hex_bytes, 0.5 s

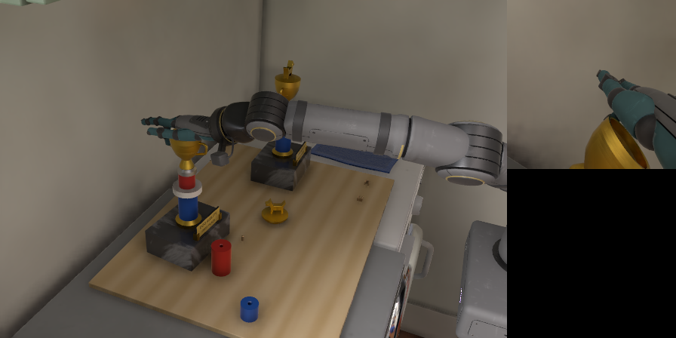R -121 472 824, -36 90 23, -76 -43 49, 0, tips 47 88 62, 23 121 81, -1 72 104. Base. Camera 702, 2 52 86, 100 -4 0

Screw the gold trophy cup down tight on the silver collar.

6F0818731800800800FE4800800800800800800800800800800800800
